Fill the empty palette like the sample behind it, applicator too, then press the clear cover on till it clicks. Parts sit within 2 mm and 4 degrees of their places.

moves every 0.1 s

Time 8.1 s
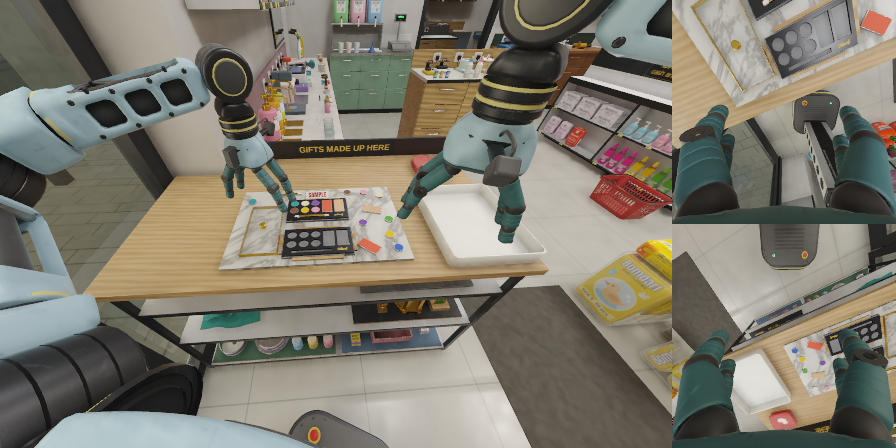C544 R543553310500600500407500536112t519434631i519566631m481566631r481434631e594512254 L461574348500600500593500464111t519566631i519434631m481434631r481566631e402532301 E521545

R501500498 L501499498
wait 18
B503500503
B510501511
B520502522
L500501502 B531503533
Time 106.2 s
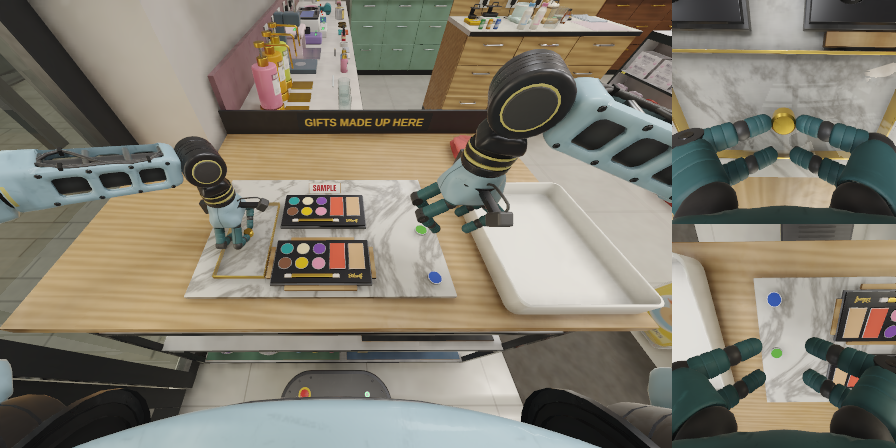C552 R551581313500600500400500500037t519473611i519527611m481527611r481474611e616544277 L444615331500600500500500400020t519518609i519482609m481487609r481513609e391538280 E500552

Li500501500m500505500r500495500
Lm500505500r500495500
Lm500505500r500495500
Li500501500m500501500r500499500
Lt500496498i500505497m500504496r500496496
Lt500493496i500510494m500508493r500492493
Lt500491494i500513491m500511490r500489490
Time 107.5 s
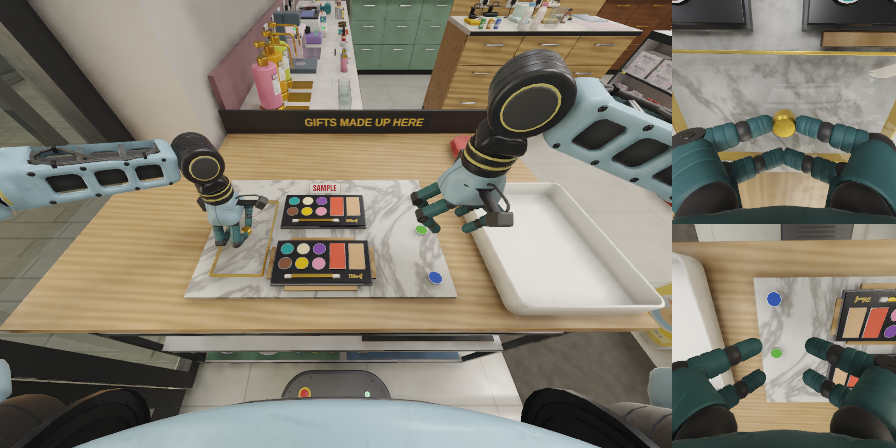C552 R551581313500600500400500500037t519473611i519527611m481527611r481474611e616544277 L444612331500600500500500400016t519516608i519484608m481495607r481505607e391537279 E500552

L505480498500503500500
L511475496500509500500
L520474494500518500500
L530479492499526500500
L537488490499532500500e518490516
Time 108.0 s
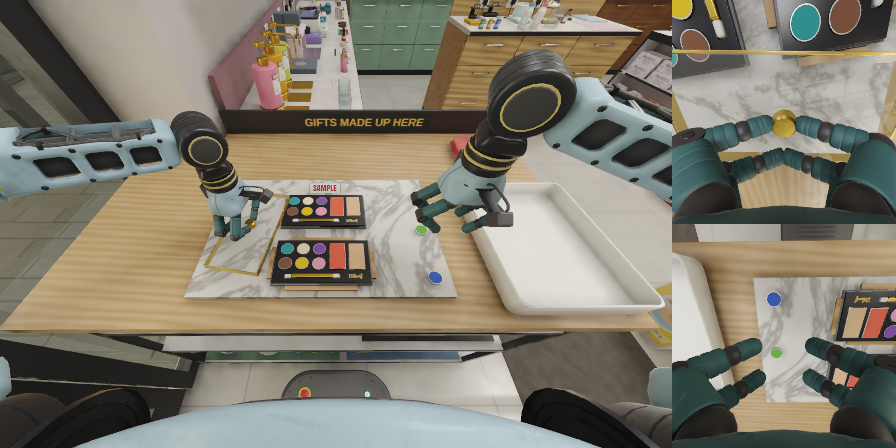C552 R551581313500600500400500500037t519473611i519527611m481527611r481474611e616544277 L451603329499600500479500402016t519516608i519484608m481495607r481505607e392534280 E500552

L540494489498535499500e521492519
L540498489499536499500e522494519
L540500489499536499500e523498520
L540501489499536499500e525499520
L540502489499535499500e526500520
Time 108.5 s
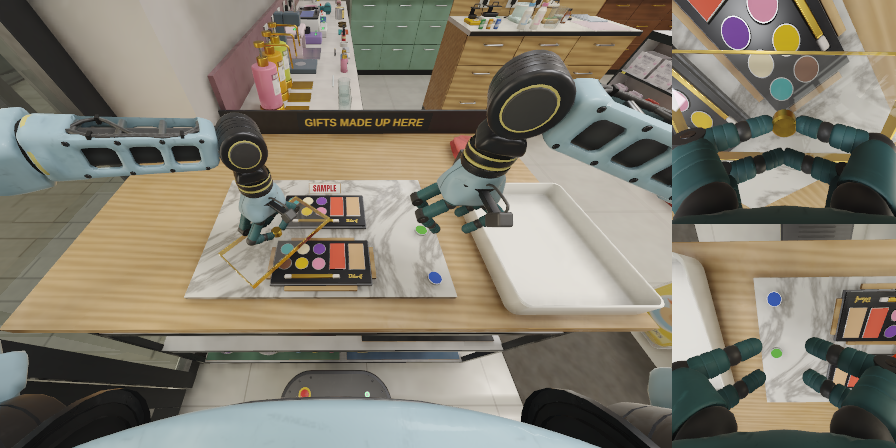C552 R551581313500600500400500500037t519473611i519527611m481527611r481474611e616544277 L468603325499600498432498426016t519516608i519484608m481495607r481505607e402532288 E500552

L540503489498535499500e528501520
L540504489499535499500e529502519
L540505489499536499500
L540505489499536499500
L538507489499534499500
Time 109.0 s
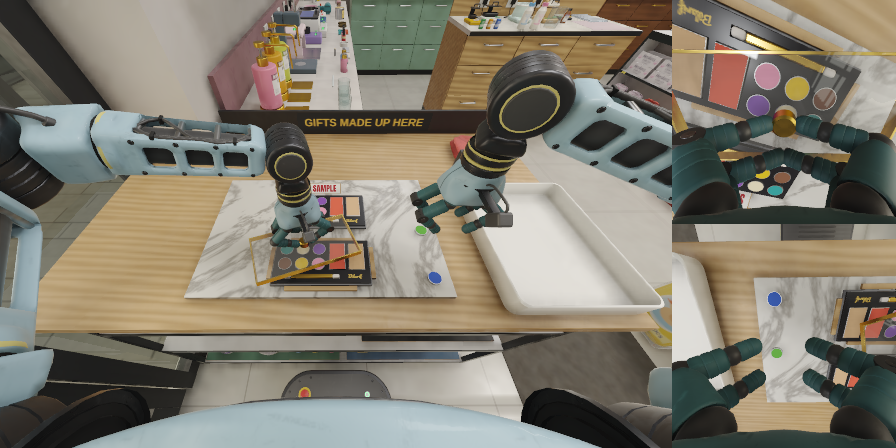C552 R551581313500600500400500500037t519473611i519527611m481527611r481474611e616544277 L485605320498600497405497470016t519516608i519484608m481495607r481505607e414533296 E500552

L535508490499531499500
L528509492499525499500
L519509494500518499500
L511507496500510499500
L504504497
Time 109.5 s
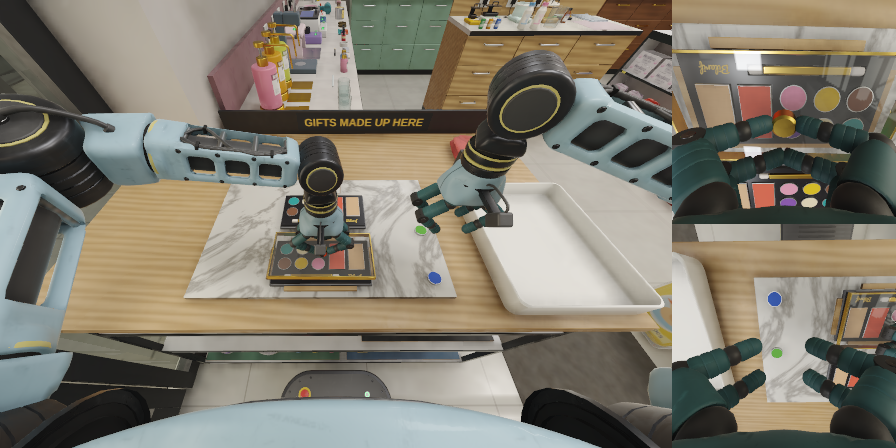C552 R551581313500600500400500500037t519473611i519527611m481527611r481474611e616544276 L495609318498600496400498500016t519516608i519484608m481495607r481505607e423536301 E500552

L501501498500501500500
hold
L499500499500500500500
hold
hold
L499499499
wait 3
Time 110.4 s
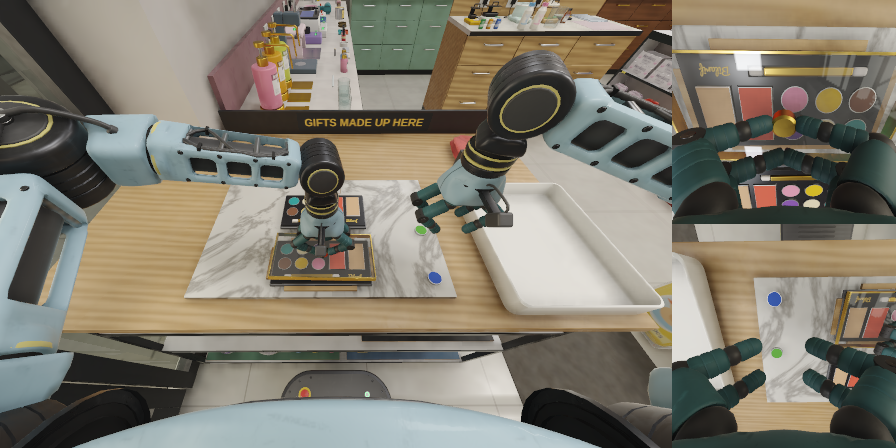C552 R551581313500600500400500500037t519473611i519527611m481527611r481474611e616544276 L495609318498600496400498500016t519516608i519484608m481495607r481505607e424536301 E500552

hold
L498499499
Le500496499
hold
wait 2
L500500499
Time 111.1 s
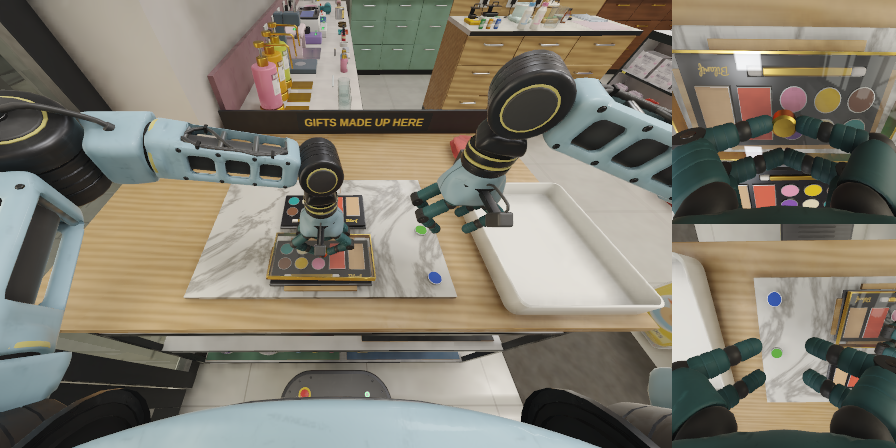C552 R551581313500600500400500500037t519473611i519527611m481527611r481474611e616544276 L495609318498600496400498500016t519516608i519484608m481495607r481505607e424535301 E500552

L499502499
L499504499
L498506500500500499500
L498506500
L498506500
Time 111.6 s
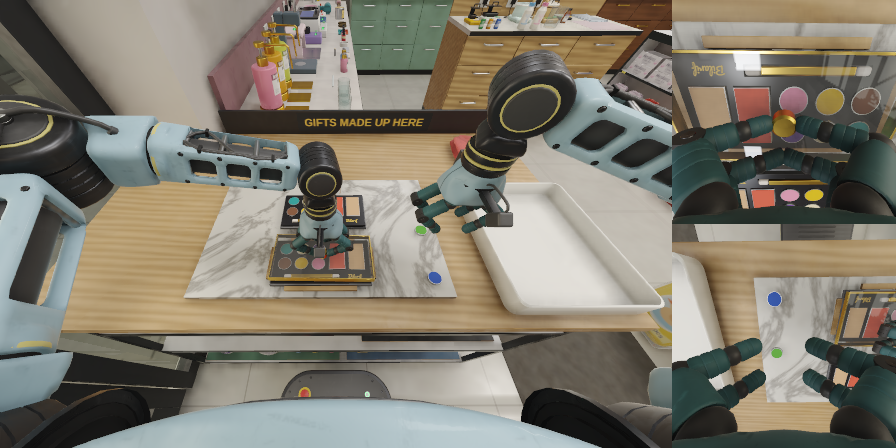C552 R551581313500600500400500500037t519473611i519527611m481527611r481474611e616544276 L494611318499600496400499500016t519516608i519484608m481495607r481505607e423536301 E500552

L498505498
L497503496
L496501495
L497501496501500499500
L498501498503500498500
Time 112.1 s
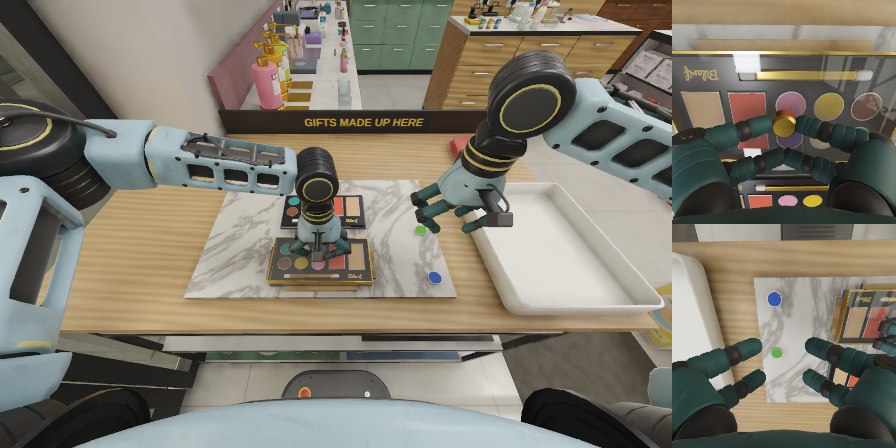C552 R551581313500600500400500500037t519473611i519527611m481527611r481474611e616544276 L493613317499600497400499500015t519516608i519484608m481495607r481505607e422537301 E500552

L499502499503500498500
L499502499503500498500
L499501498502500499500
hold
Lt500493497i500513491r500491493
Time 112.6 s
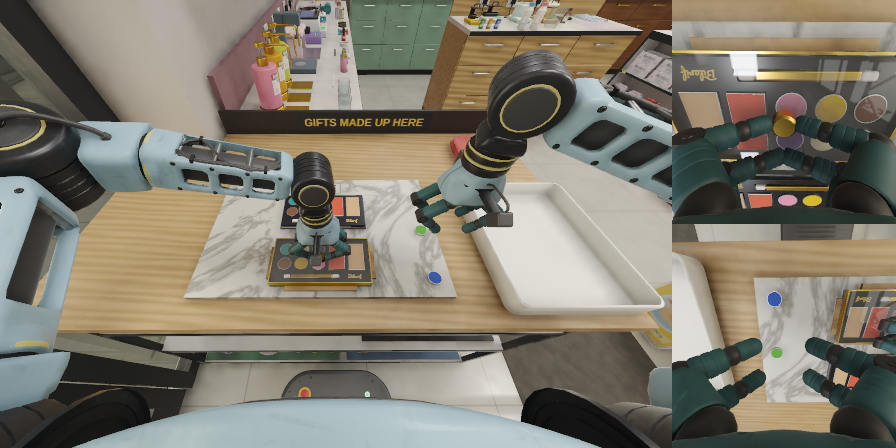C552 R551581313500600500400500500037t519473611i519527611m481527611r481474611e616544276 L493613317501600500400501500015t519516608i519484608m481495607r481505607e421537300 E500552

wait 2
L499502499
L499505499
L499507499
L499509499
L499511499
L499513499t500493496i500512493
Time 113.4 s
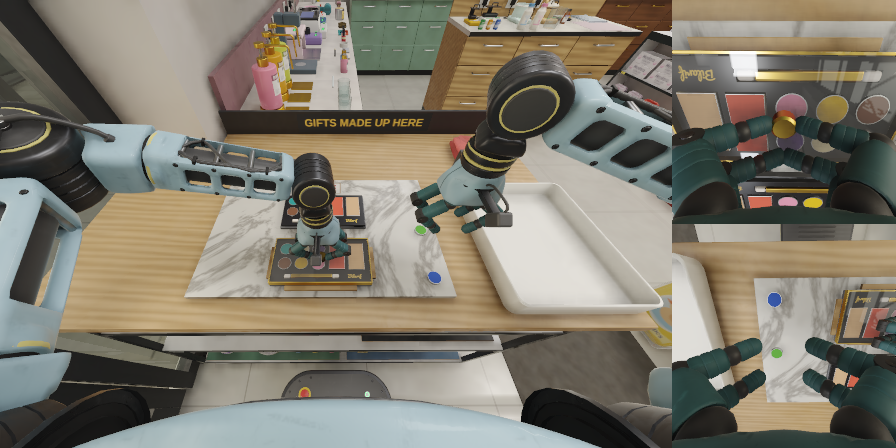C552 R551581313500600500400500500037t519473611i519527611m481527611r481474611e616544277 L493614318501600500400501500015t519516607i519484607m481495607r481505607e421538301 E500552

hold
hold
hold
L499508499t500495498i500509496m500507495r500493495
L499504499t500498499i500503498m500502498r500498498
L499500499t500501500i500499500m500499500r500501500
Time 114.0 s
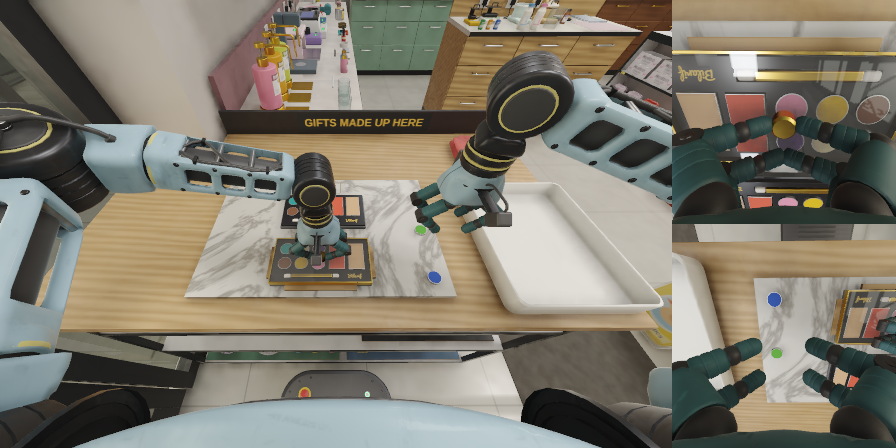C552 R551581313500600500400500500037t519473611i519527611m481527611r481474611e616544277 L493614318501600499400501500016t519516607i519483607m481494607r481505607e421538301 E500552

L499497499t500503500i500497500m500497500r500503500
L499495499t500505500i500495500m500495500r500505500
L499493499t500511504i500490504m500483502r500518502
L499489499t500509504i500490505m500483503r500517503
L498484498t500504503i500495503
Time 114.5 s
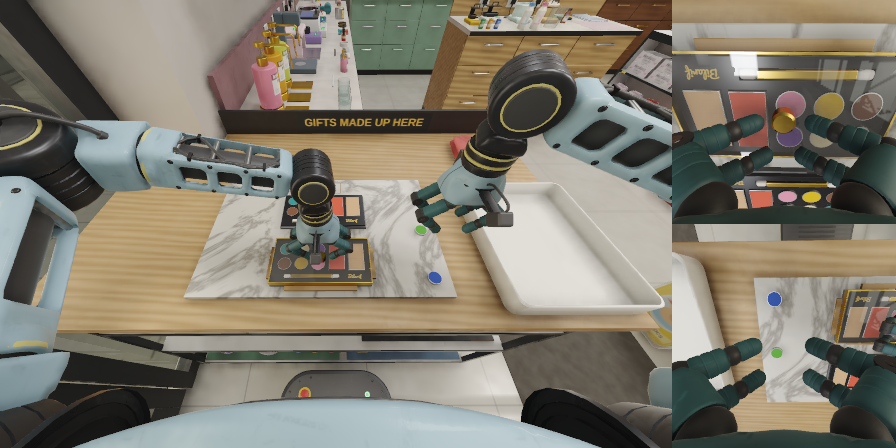C552 R551581313500600500400500500037t519473611i519527611m481527611r481474611e616544277 L493612317501600500400501500036t519526610i519474611m481479609r481521609e421537300 E500552

L494473497r500507501e493486494
L487463495i500501499e486480489
L473457491m500498500e472480482
L459457487
L447460484
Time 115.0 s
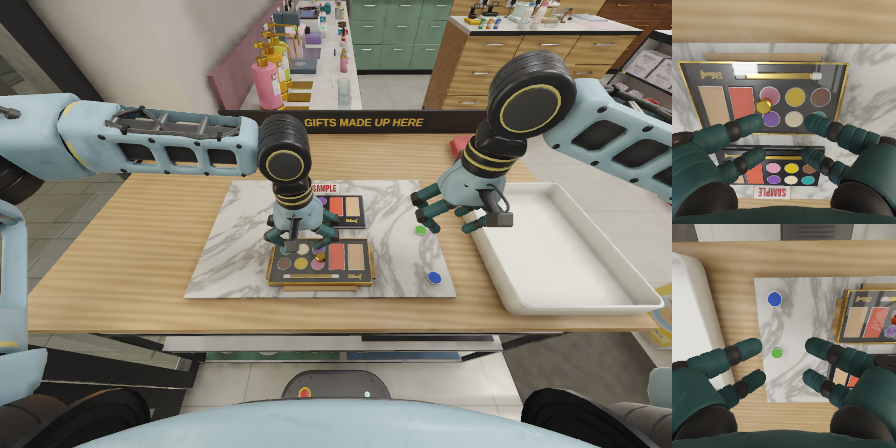C552 R551581313500600500400500500037t519473611i519527611m481527611r481474611e615544276 L484596314502600501400502500035t519526611i519474610m481474610r481525610e412530295 E500552

L443464482r500501500
L445469483
L451474484
L462481488e472501471
L474487492
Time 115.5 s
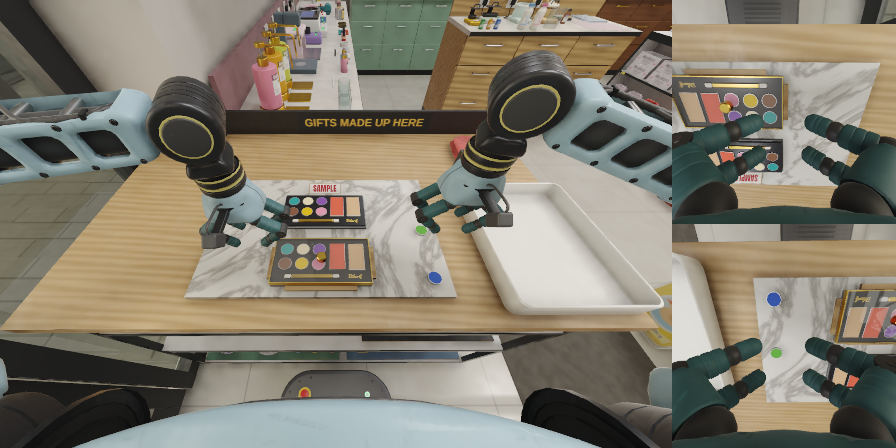C552 R551581313500600500400500500037t519473611i519527611m481527611r481474611e616544277 L464585309502600501400502500035t519526611i519474610m481474610r481526610e393530280 E500552

L486493495
hold
hold
hold
hold
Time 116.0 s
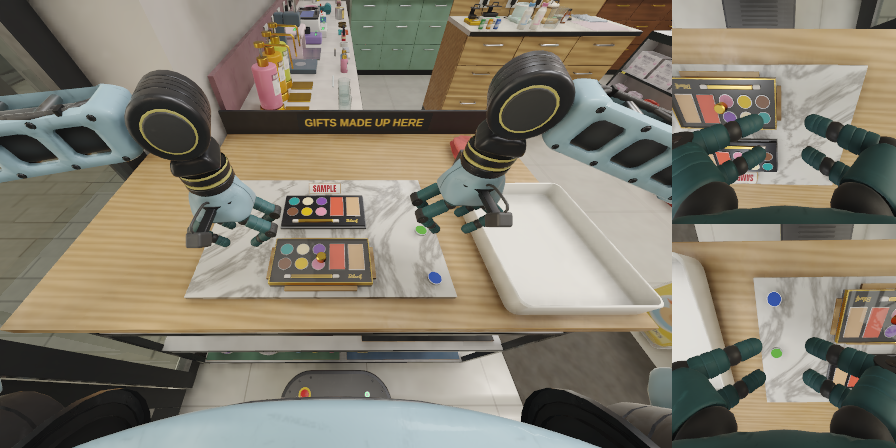C552 R551581313500600500400500500037t519473611i519527611m481527611r481474611e616544277 L461584308501600500400501500035t519526611i519474610m481474610r481526610e391530277 E500552

hold
hold
hold
hold
hold
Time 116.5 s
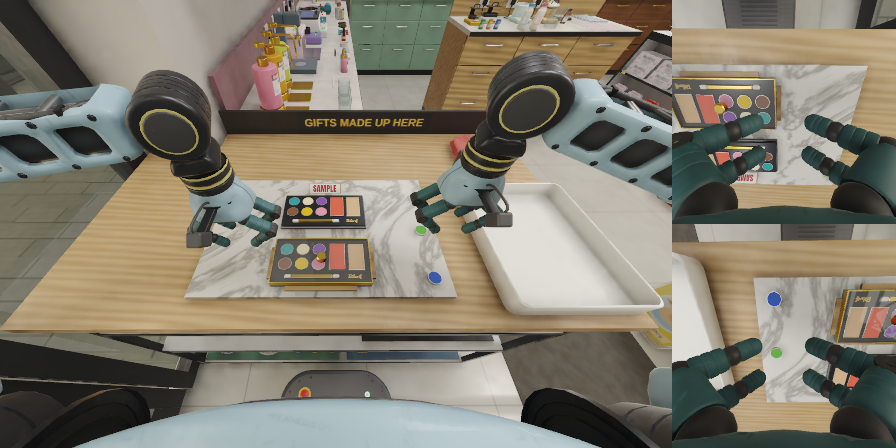C552 R551581313500600500400500500037t519473611i519527611m481527611r481474611e616544277 L461584308501600500400501500035t519526611i519474610m481474610r481526610e391530277 E500552

done
